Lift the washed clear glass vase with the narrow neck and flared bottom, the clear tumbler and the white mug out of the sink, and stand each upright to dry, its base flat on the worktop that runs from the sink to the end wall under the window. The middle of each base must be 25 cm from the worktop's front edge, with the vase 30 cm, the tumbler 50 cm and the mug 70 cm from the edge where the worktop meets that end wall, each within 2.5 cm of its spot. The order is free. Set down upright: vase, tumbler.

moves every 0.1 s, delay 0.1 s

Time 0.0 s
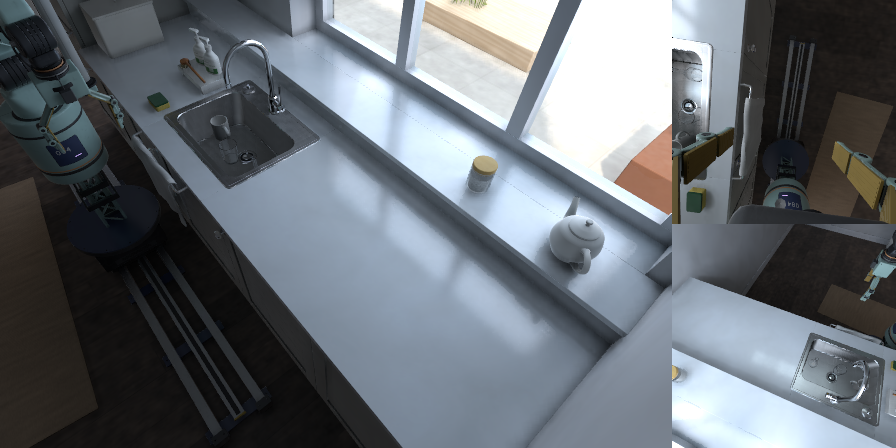C553 R305722509500600500423500437176e237562569

hold
B502500502
B507500507
B515500514
B523500521
B530499528
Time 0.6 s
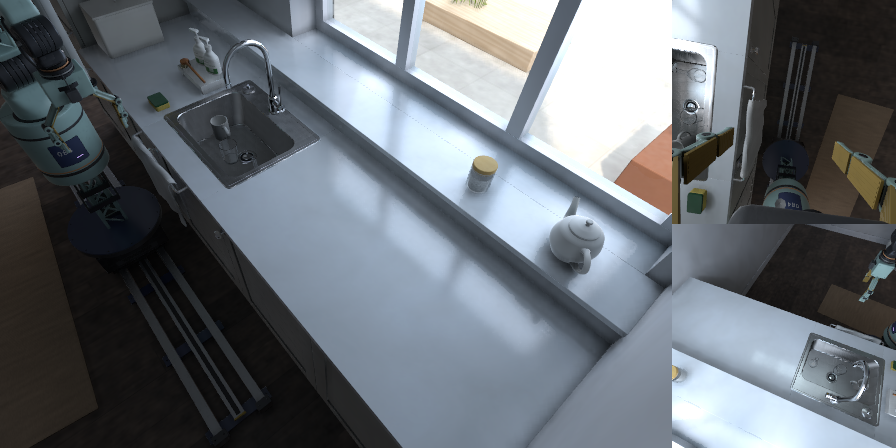C553 R311722509500600500425500434176e240562567

B536498534
B542497540
B548496545
B553494550
B556491554
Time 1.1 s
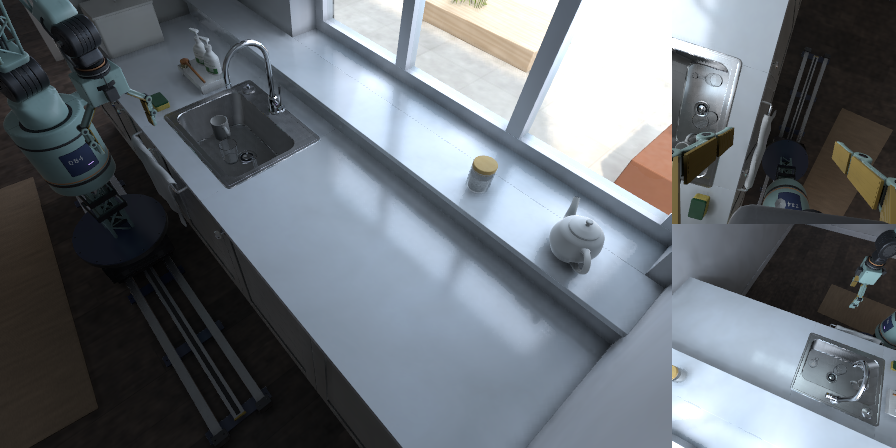C553 R341722510500600499436499423176e263562555

B558488558
B560485561
B561482563
B560480564
B557477564
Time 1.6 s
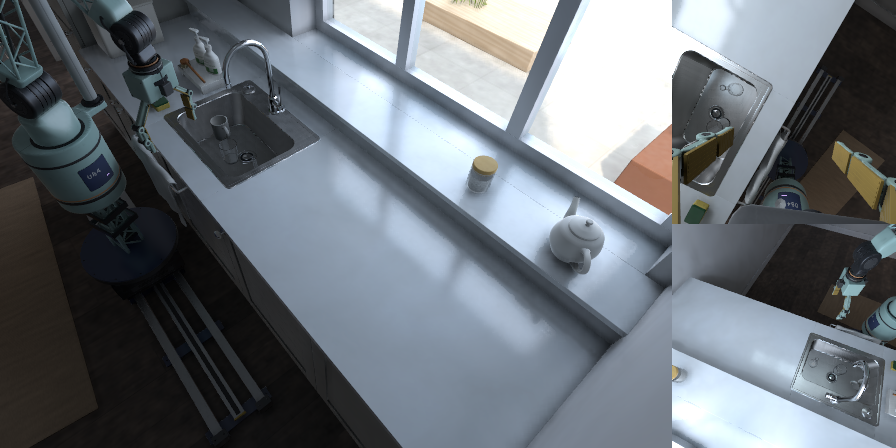C553 R373722514499600499453499412176e284562545

B554475564
B551474562
B547473560
B542473558
B537474554
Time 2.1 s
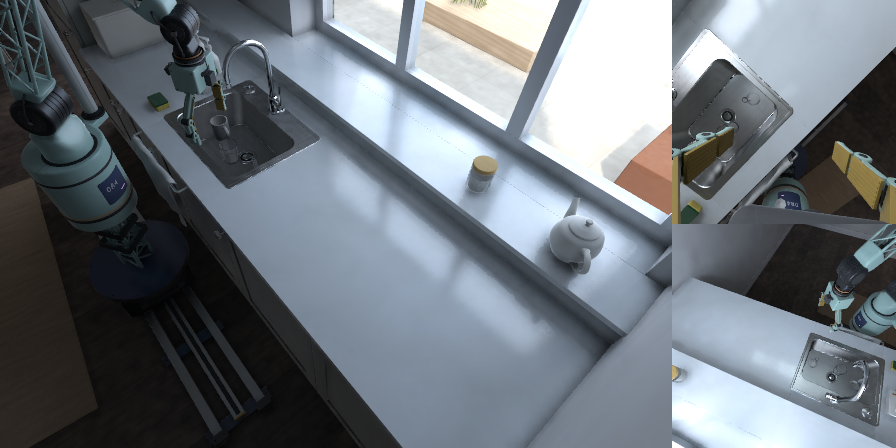C553 R400722525499600499475499403176e308562534

B532475551
B527477546
B523480540
B518482534
B514485528
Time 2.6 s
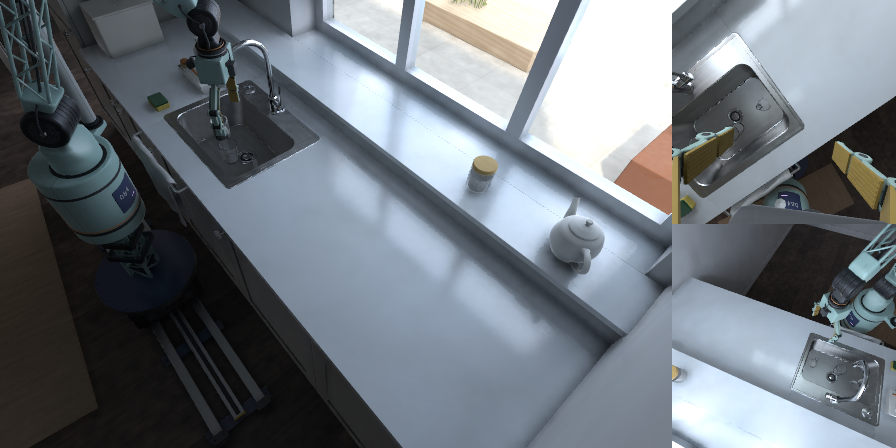C553 R413722536500600499493499400176e323562528

B511489521
B507493514
B503496507
B502497504
B505494508
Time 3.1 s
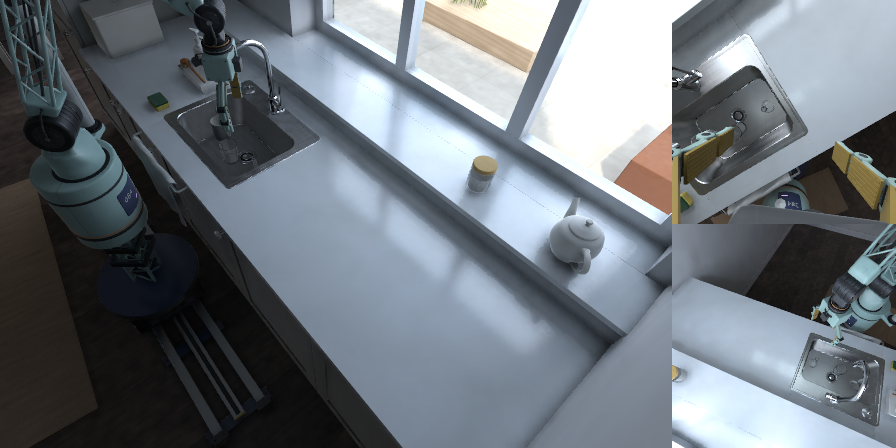C553 R415722540500600500498500400176e326562527

B511488515
B516480524
B521473531
B526468538
B528462545
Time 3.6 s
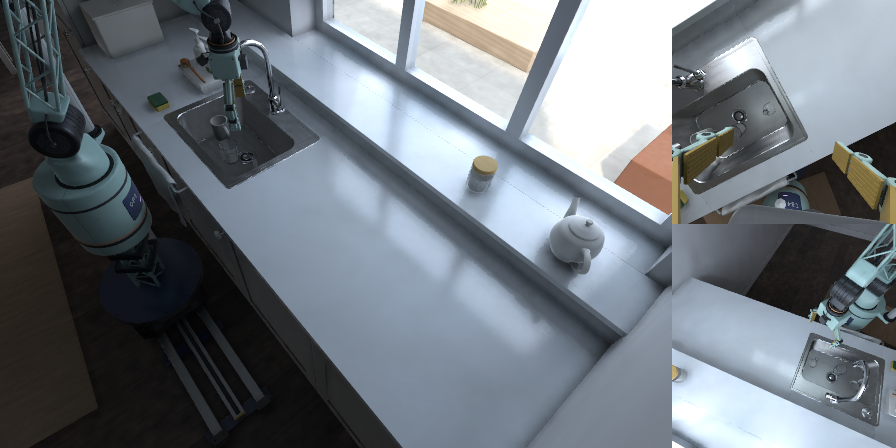C553 R421722542500600500506500400176e331562523

B530456551
B531451555
B531446559
B530444563
B528441565
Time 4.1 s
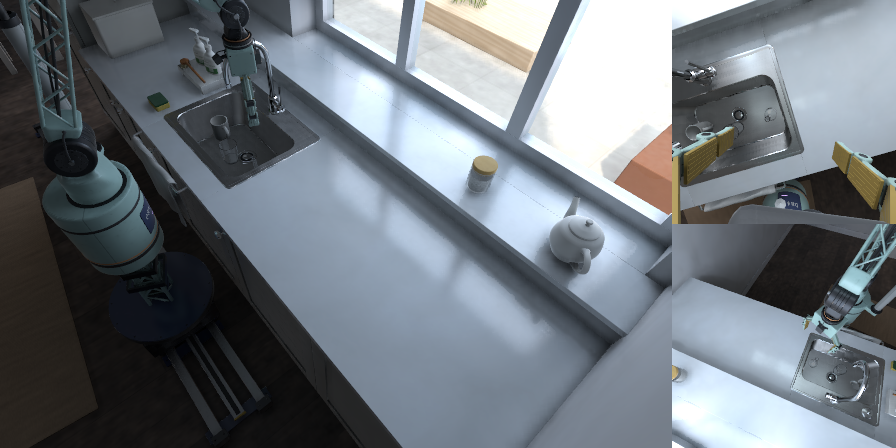C553 R431722547500600499526499403176e347562512

B525439567
B522439567
B518440567
B514442565
B511445563
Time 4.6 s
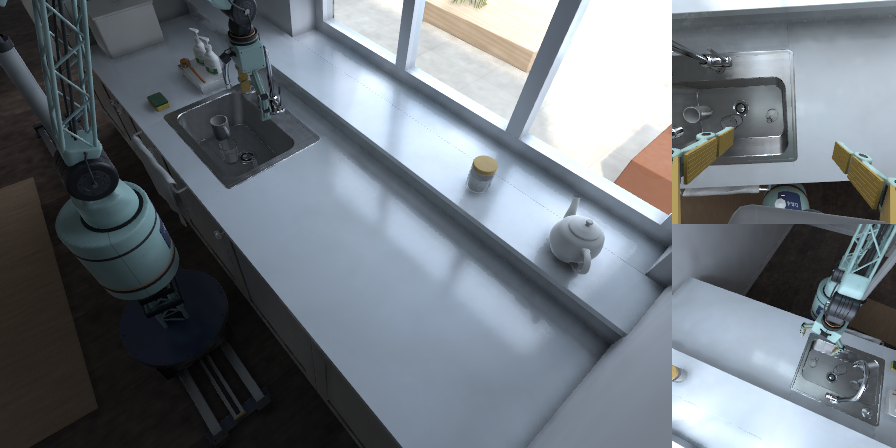C553 R433722553500600499551499414176e364562495

B507450559
B504454556
B502459550
B501465544
B500471538
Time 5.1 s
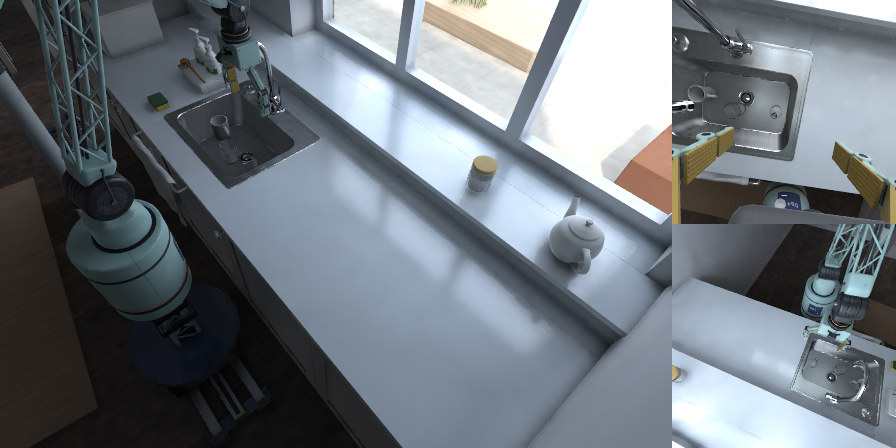C553 R427722555500600499566499425176e369562486

B498477532
B498483524
B499489516
B499495508
hold
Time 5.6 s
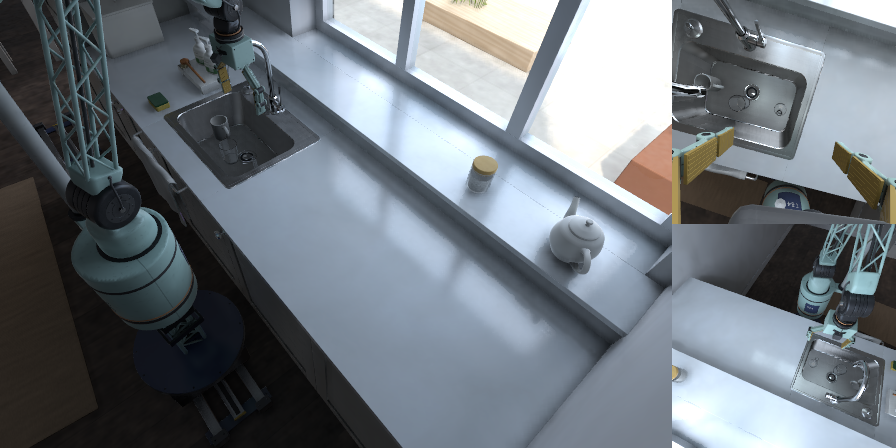C553 R422722556500600500573500432176e371562481

hold
hold
hold
R500511501500505500460
R499522502500511500460
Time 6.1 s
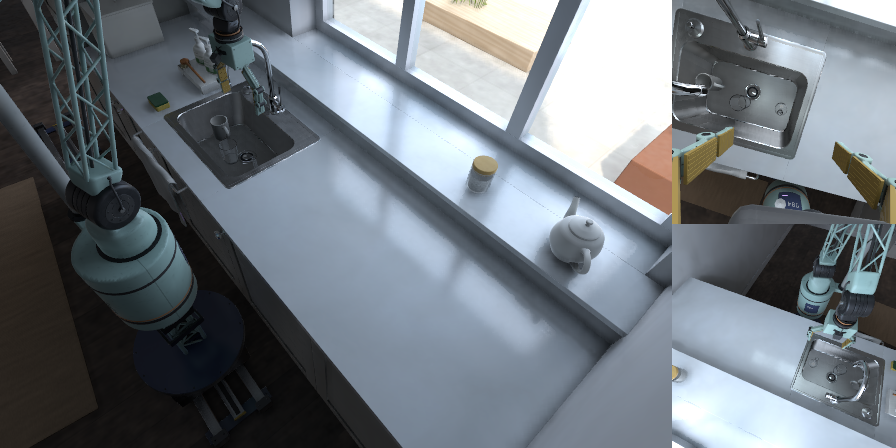C553 R422723557500600500572500431176e371562481

R499532504500515500460
R499536503500518500500
R499539504501519500500
R499538504501519500460
R499537504501519499460
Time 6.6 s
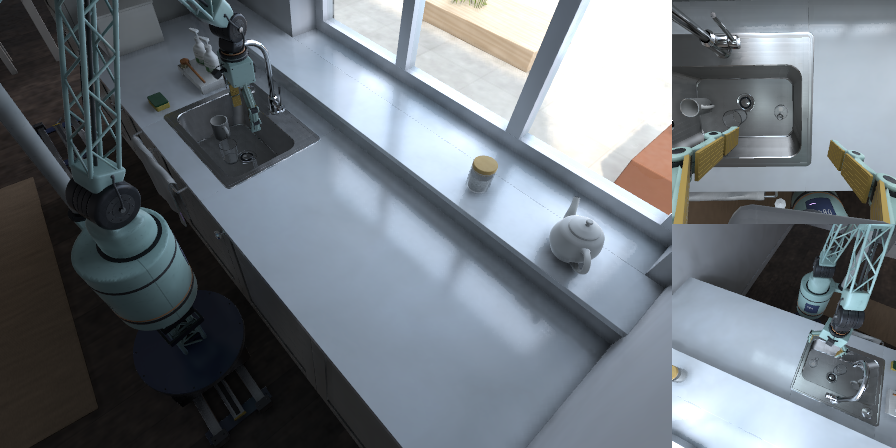C553 R421741558499600499547500412156e378567492

R499538504501519499460
R498539503501518500460
R498539504501518500460
R499540504501519499460
R499541503500519499460
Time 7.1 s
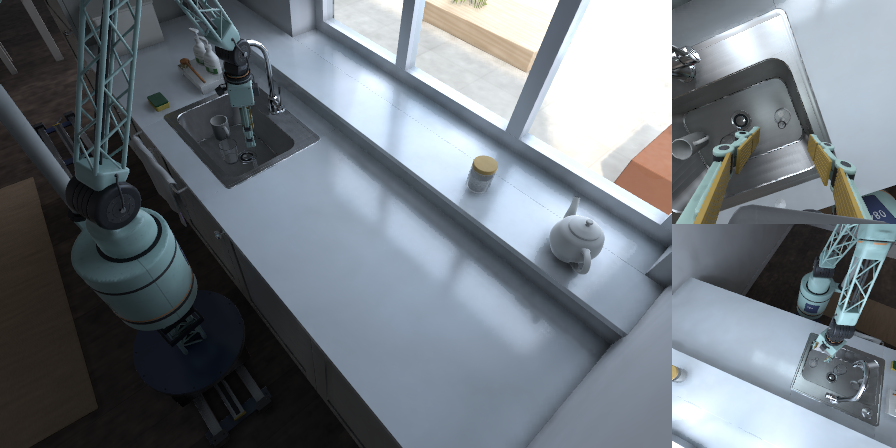C553 R421762561499600499513500401088e387576507

R499540503500516500471
R499537503501512500500
R499531502501507499500
R500524501501503499500
R500513500
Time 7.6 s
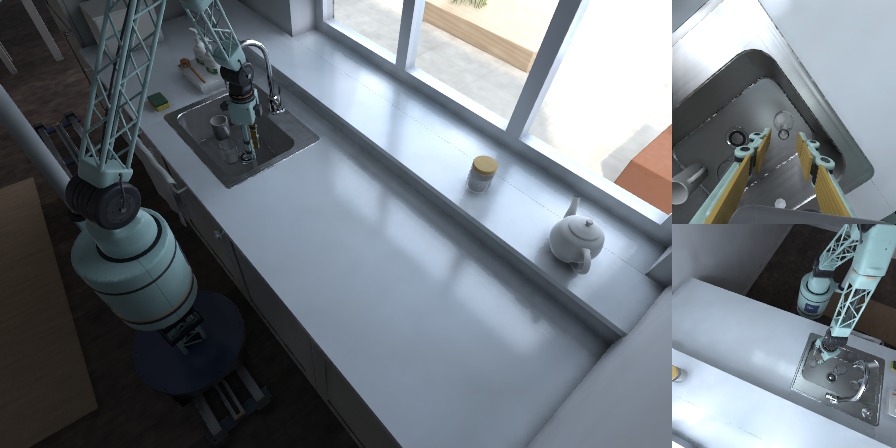C553 R420782562500600499490499401052e395588522

hold
hold
hold
R501513499
R501525498
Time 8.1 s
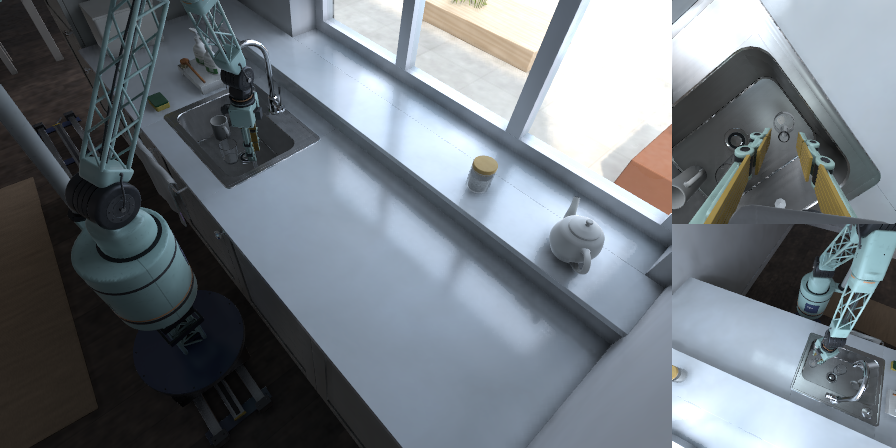C553 R420784562500600500490500401052e397590524

R501533498
R500530498
R500526500
R500520500
R500510500
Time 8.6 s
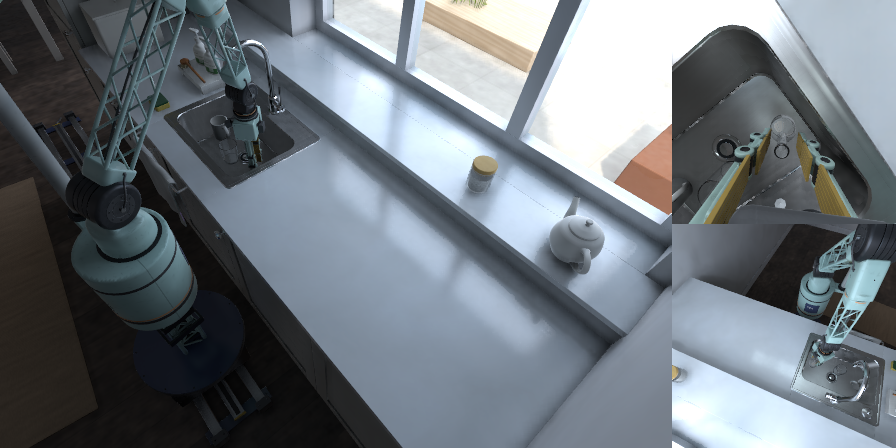C553 R420800561500600499490499401052e404601534

hold
R500500500
hold
R500500500500500500460
R500499500500500500460
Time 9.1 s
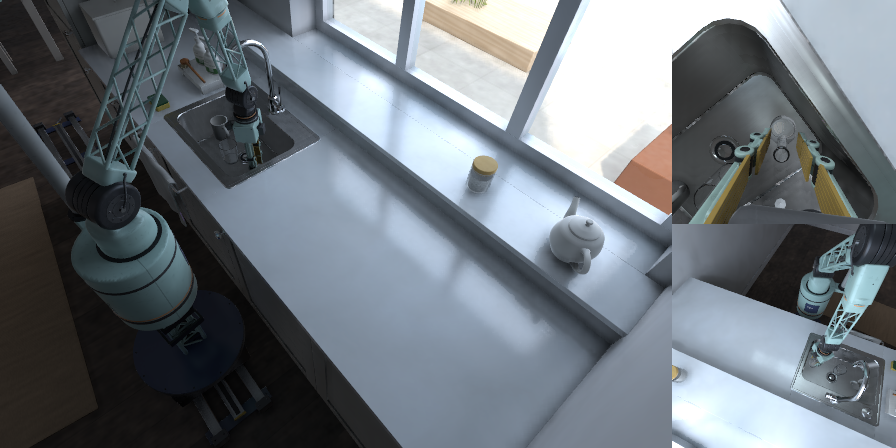C553 R421802561500600500490500401052e405603536

R500500500500500500460
R500500500500500500460
hold
R500500500
hold
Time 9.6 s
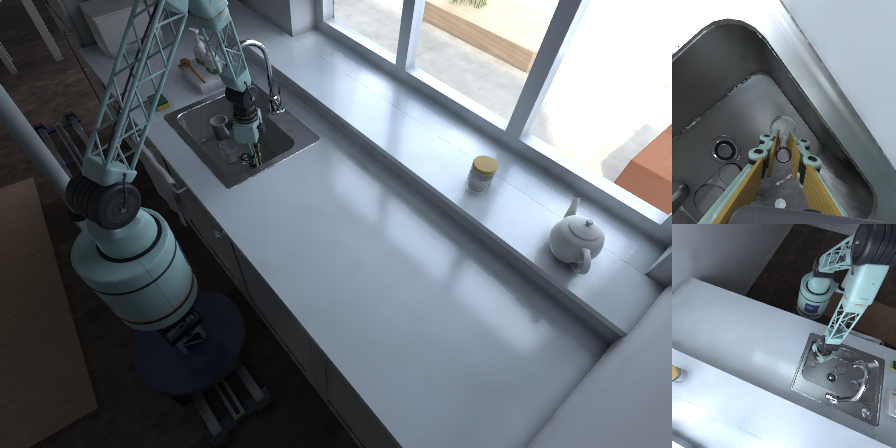C553 R421802561500600500490500401021e405603536

hold
R500486500
R499471501
R497457502
R496452505
R495448505
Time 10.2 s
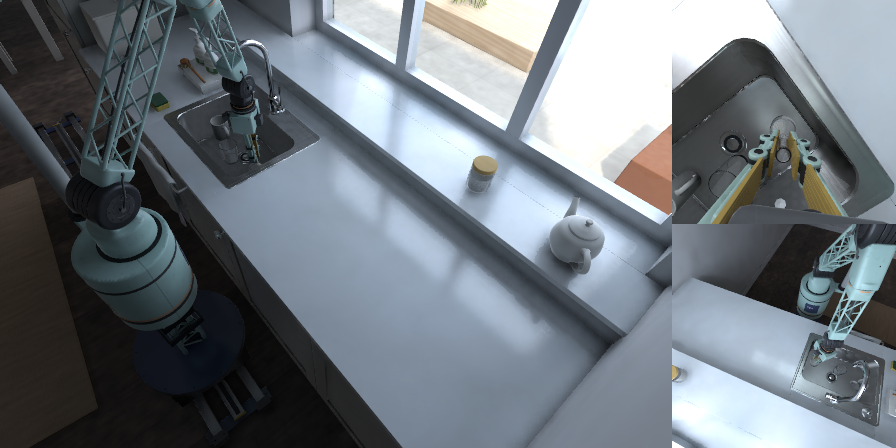C553 R420789562500600500490500401021e400595529

R496447504
R497450501
R499452498
R503459496
R505468493
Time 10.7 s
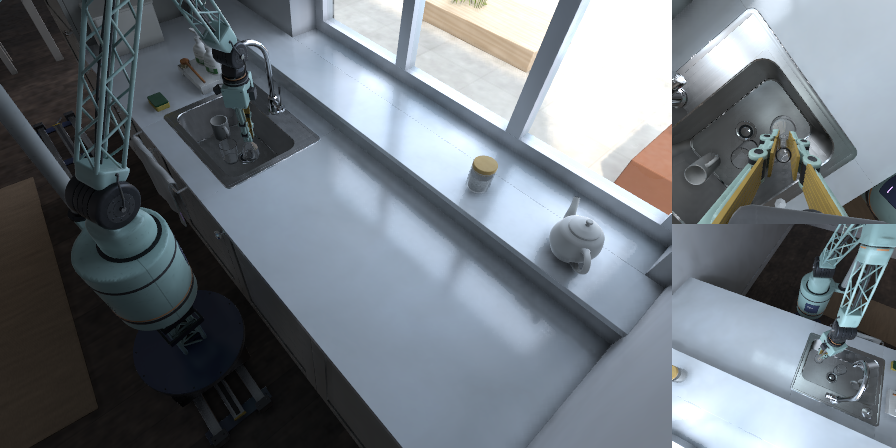C553 R419759562500600500490500401021e385576508

R503482495
R501494498
hold
hold
R506489492
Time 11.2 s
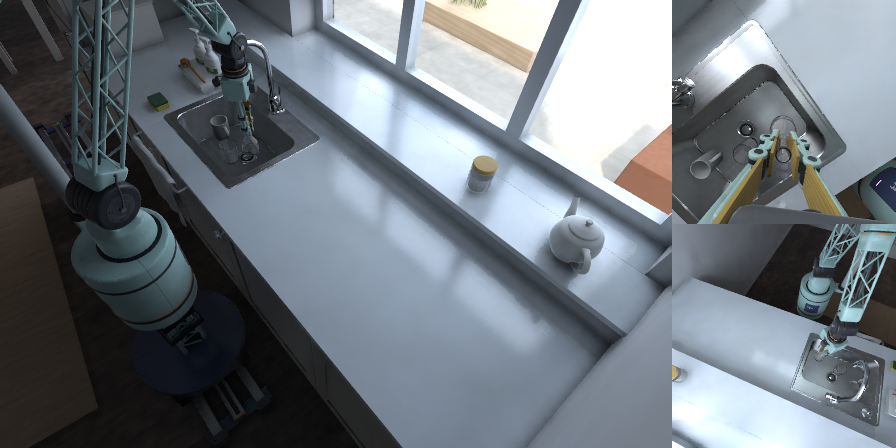C553 R419755561500600499490499401021e384573504

R513479482
R522475470
R529481463
R533489457
R534494455
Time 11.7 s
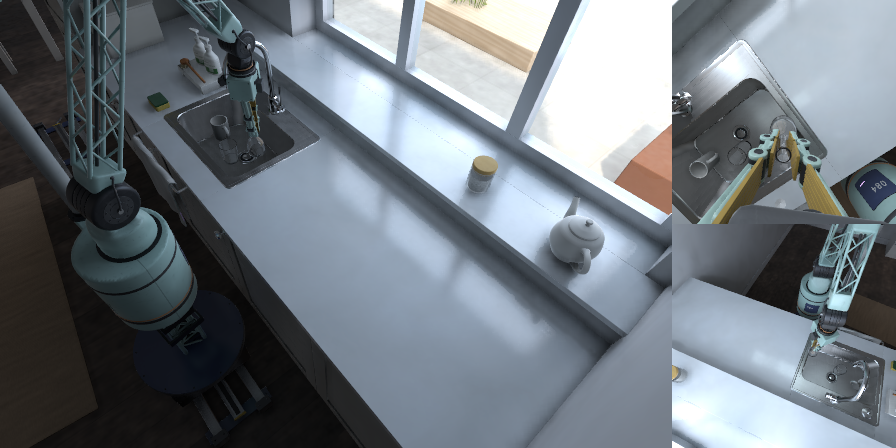C553 R432745545499600502490501401021e385568488

R534498455
R534499455
R534500455
R535501455
R535501454
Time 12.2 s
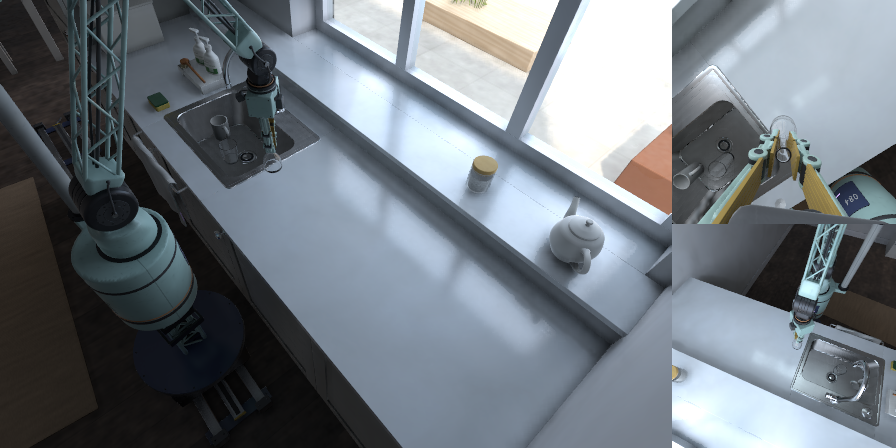C553 R448745523499600502490502401021e392566478

R534501455
R534501455
R534501455
R535501454
R535500454
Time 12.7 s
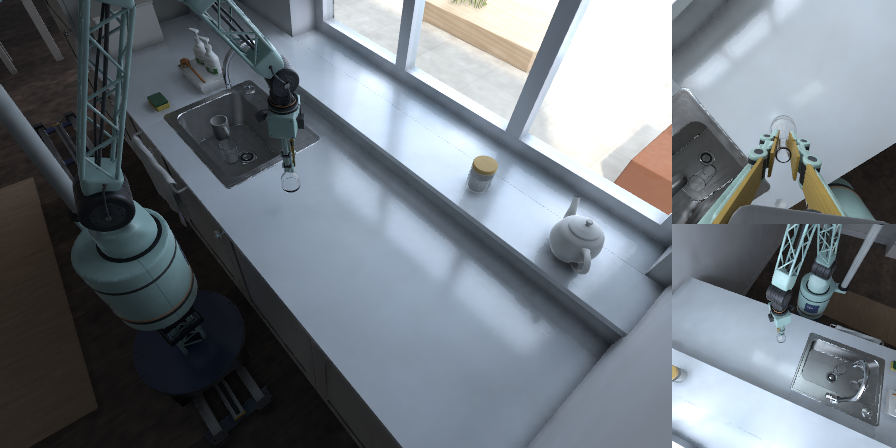C553 R468745496499600502490502401021e403568465

R535500455
R534501455
R535502455
R535501455
R535501455
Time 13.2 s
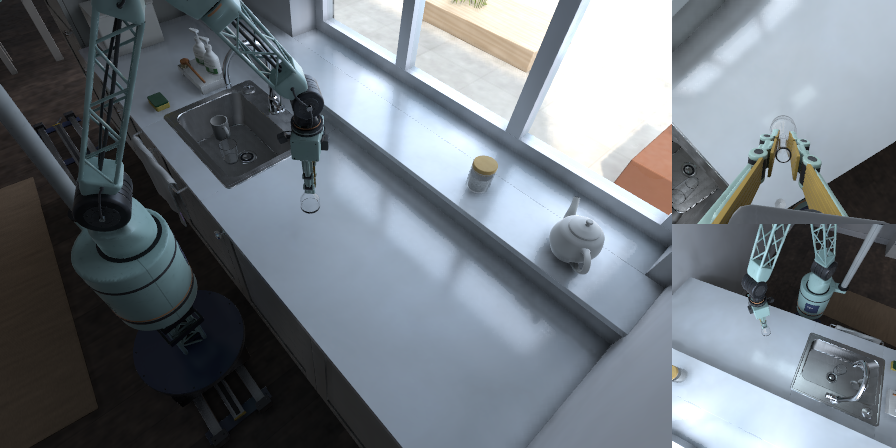C553 R487745472499600502490502401021e413570454

R535501455
R535501455
R535501455
R535502455
R535501455
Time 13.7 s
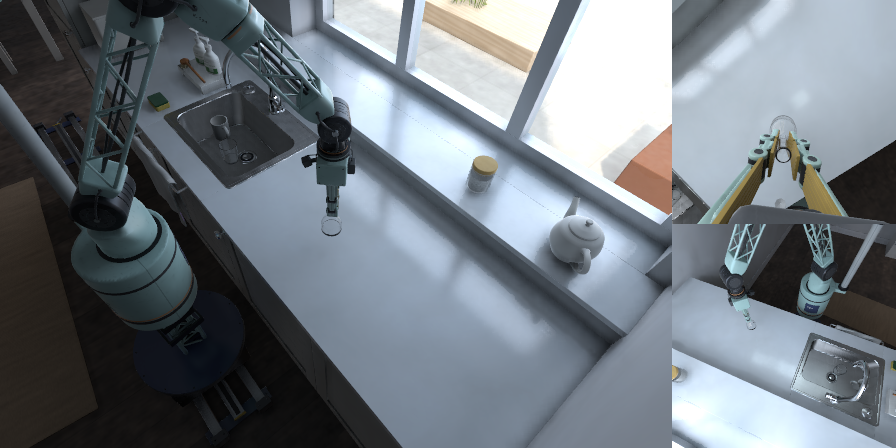C553 R503745451499600501490501401021e422574444

R535501455
R535501455
R535502455
R535501455
R535501455
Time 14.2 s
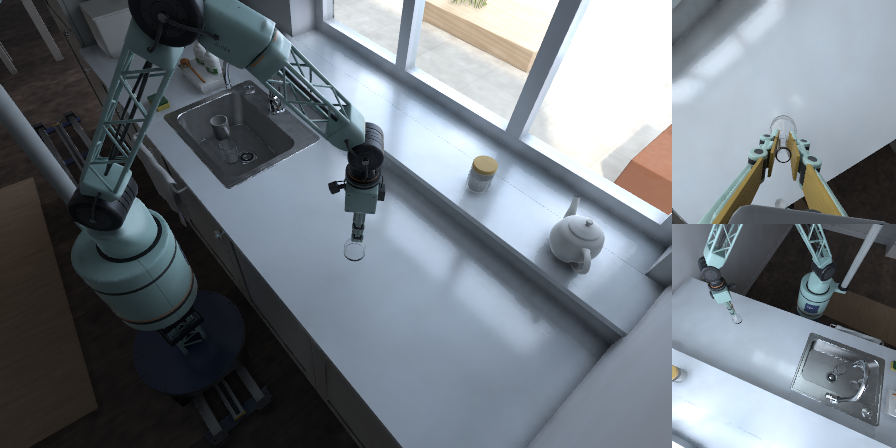C553 R523746424499600501490501401021e436583430

R535501455
R535502455
R535501455
R536502455
R535502455
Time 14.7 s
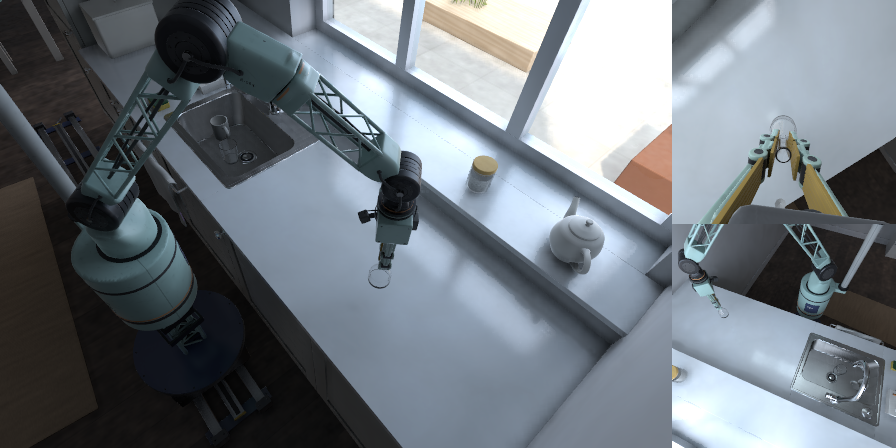C553 R540746402498600501490501401021e445591420

R535503455
R535502455
R535503455
R535503455
R536504455
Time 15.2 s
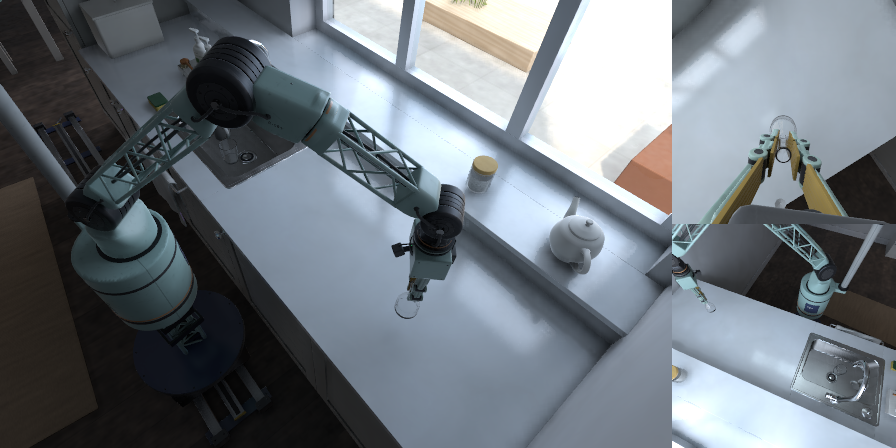C553 R558747378498600501490501401021e457605406

R535505456
R532506460
R529507464
R523509472
R517510479
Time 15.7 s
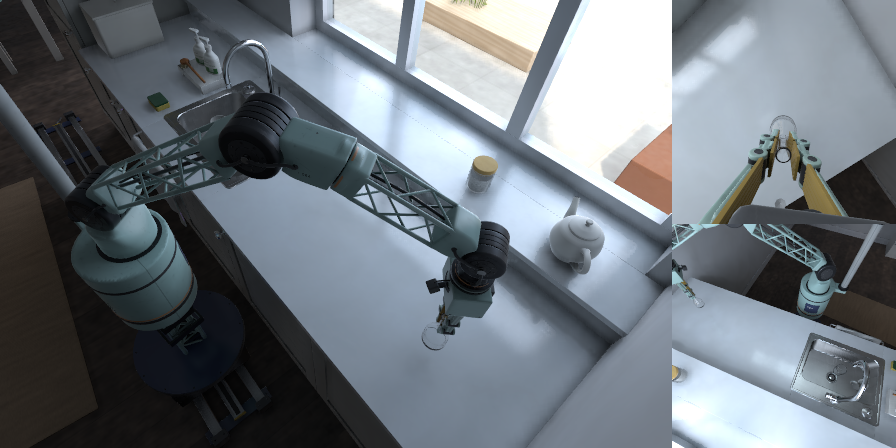C553 R574749357498600501490501401021e469624393

R509507489
hold
hold
hold
hold
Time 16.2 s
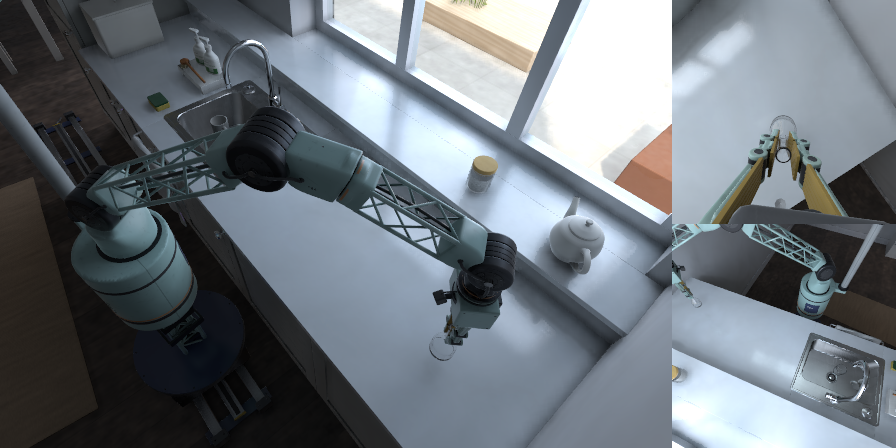C553 R578751352500600500490500401021e472630390

hold
R500507500
R500514500
R501517500
R500512501
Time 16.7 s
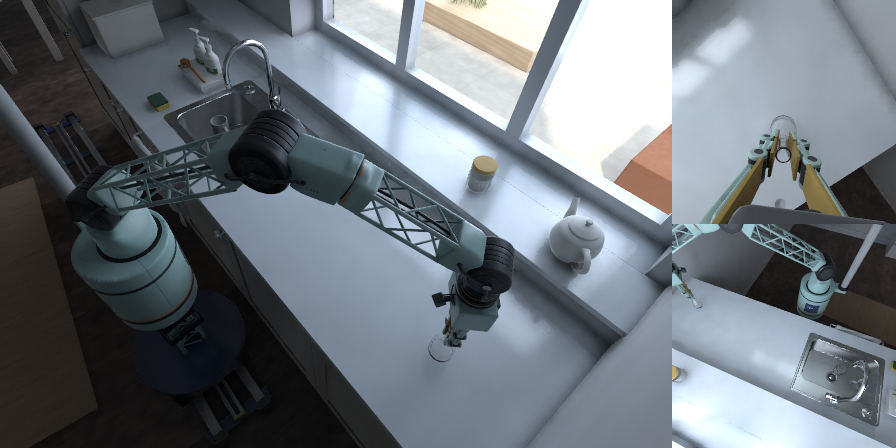C553 R578756352500600500490500401021e473632390

R500509501
R500506500
hold
R500500500
R500500500
hold
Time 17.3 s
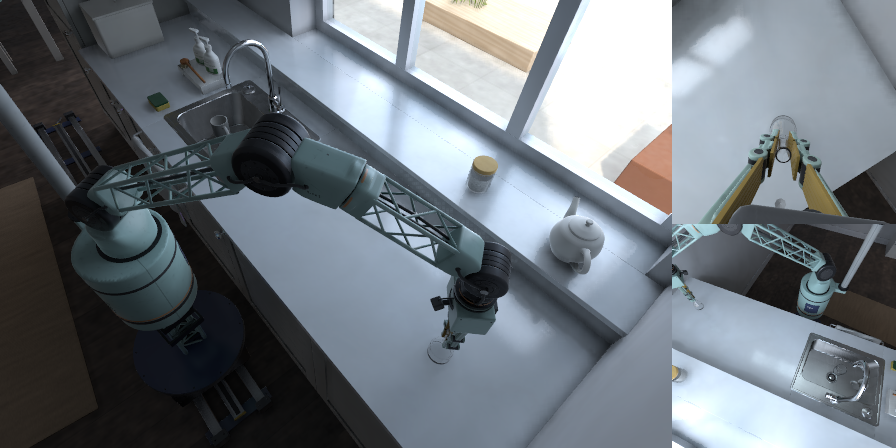C553 R578759353500600500490500401021e474633390

R500500500500500500530
hold
hold
hold
hold
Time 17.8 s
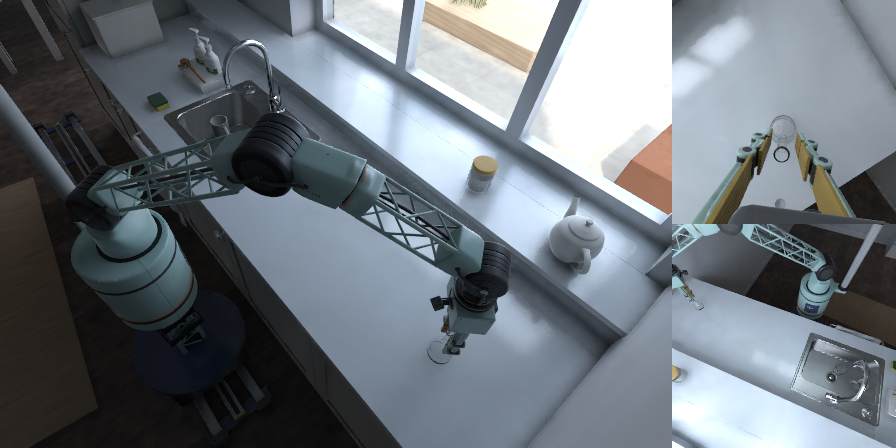C553 R578759353500600500490500401052e474633390

hold
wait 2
R500485500500500500540
R498470502500500500540
R486463512500500500540
R474470525500501500540
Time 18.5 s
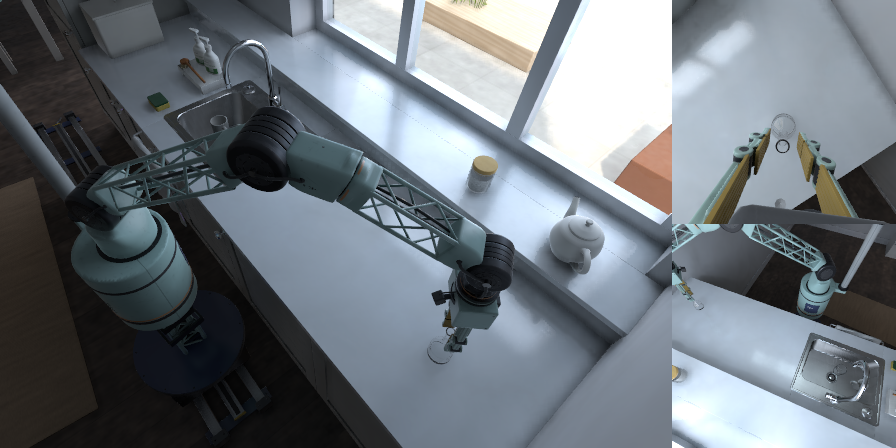C553 R575749354500600500490500401068e470626392

R460482538500501501540
R452495546500500501500
R449505550
R449507552
R450508553501499502500
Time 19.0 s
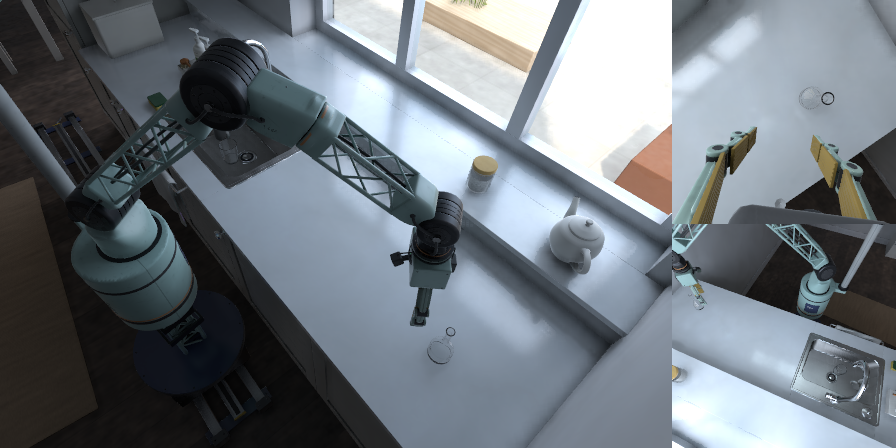C553 R554746376502600499489499401107e456604403

R452509554501497503500
R454508556501497503500
R454509557502497503500
R454508557502496502500
R455508557502496502500
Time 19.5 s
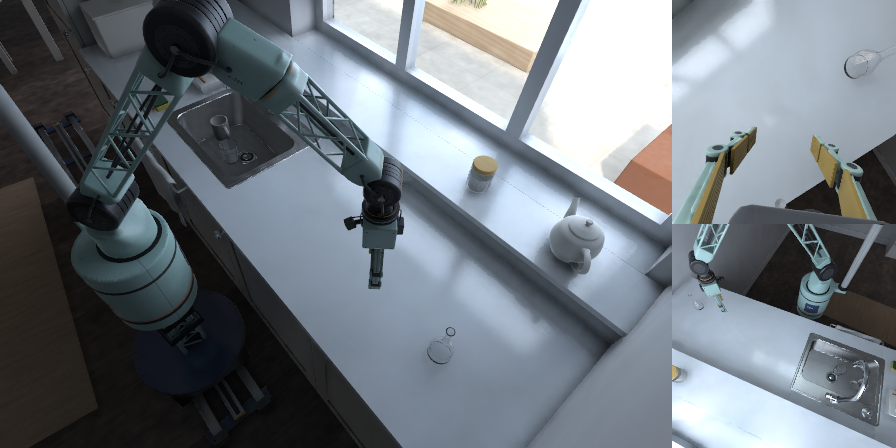C553 R526751409502600498495499400107e439586423

R456508558502496503500
R456509557501496503500
R455509556501497502500
R454508557502497502500
R454509556502497502500
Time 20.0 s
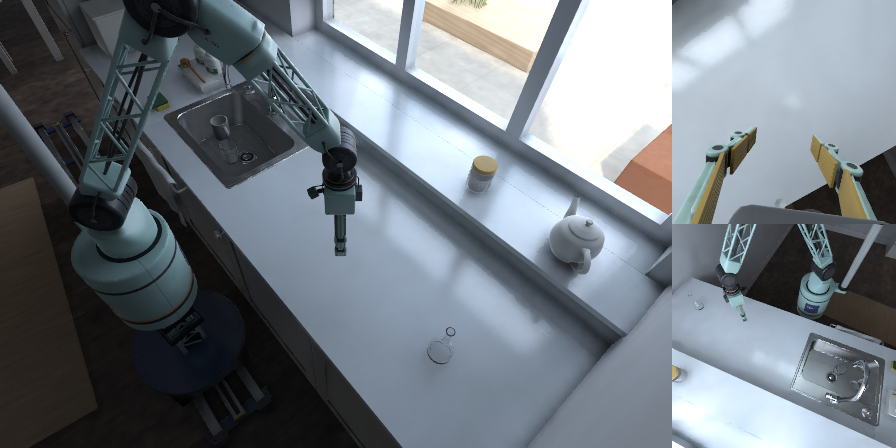C553 R504755436502600498500498400107e430579436

R454510555502497502500
R453510555502497502500
R453509556503497501500
R453510556503496501500
R453510555502496502500
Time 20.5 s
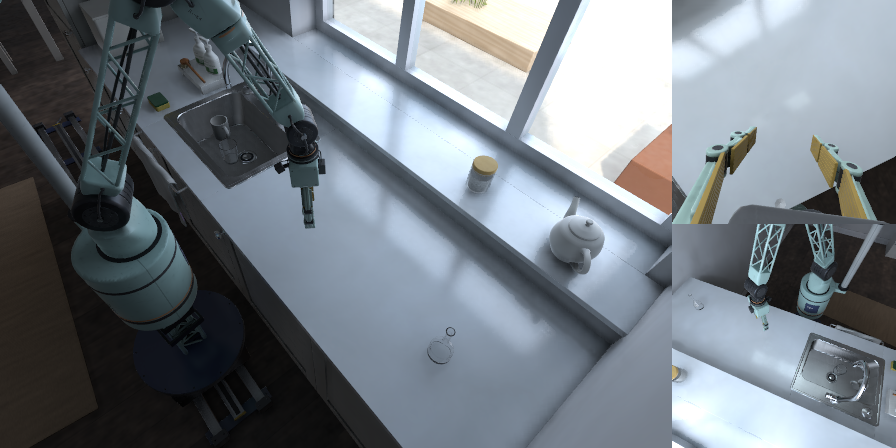C553 R477761469503600498507498400107e418573456

R455509554502496502500
R458509552502497501500
R459508551503497501500
R461508551503498501500
R462506550503498501500
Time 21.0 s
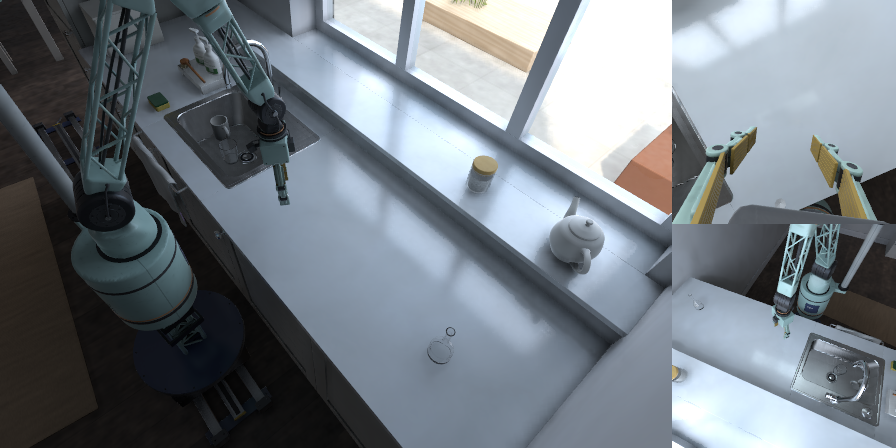C553 R456764494504600498512498401107e411572471

R462506550
R463506550502499501500
R463507549502499500500
R462508549503498500500
R461509547503497500500
